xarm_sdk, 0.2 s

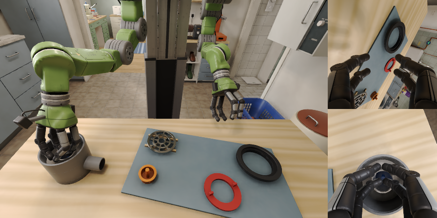R 567 -422 96, 36 -17 -92, -42 -91 0, 0, tips 18 -10 145, 18 7 143, -18 8 144, -18 -8 144. L 482 145 102, 73 1 -69, 66 26 70, 52, tips 19 34 146, 18 -34 146, -18 -35 146, -18 34 146. Base. Camera 866 -178 468, -78 14 -61, 16 99 3
right.set_servo_cartesian([566.8, -422.0, 96.3, -179.9, -23.3, -25.0])
right.set_gripper_position(3)
right.move_thumb(18.4, -9.8, 144.5)
right.move_index(18.4, 6.7, 143.2)
right.move_middle(-18.4, 7.8, 143.9)
right.move_ring(-18.4, -7.9, 143.8)
left.set_servo_cartesian([482.0, 145.2, 102.3, 134.3, 10.6, 100.8])
left.set_gripper_position(352)
left.move_thumb(18.7, 33.7, 146.0)
left.move_index(18.4, -34.5, 146.1)
left.move_middle(-18.4, -34.8, 146.4)
left.move_ring(-18.4, 34.2, 146.2)
base.move(0.0, 0.0, 0.0)

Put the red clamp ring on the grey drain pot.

right.set_servo_cartesian([567.0, -422.0, 113.6, -180.0, -23.3, -25.0])
right.set_gripper_position(108)
right.move_thumb(18.4, -15.5, 146.8)
right.move_index(18.4, 15.8, 146.6)
right.move_middle(-18.4, 15.7, 146.4)
right.move_ring(-18.4, -15.9, 146.3)
left.set_servo_cartesian([482.2, 145.1, 102.2, 134.3, 10.7, 100.8])
left.set_gripper_position(353)
left.move_thumb(18.7, 33.3, 146.0)
left.move_index(18.4, -34.6, 146.1)
left.move_middle(-18.4, -34.7, 146.4)
left.move_ring(-18.4, 35.0, 146.1)
base.move(-0.1, 0.0, 0.0)
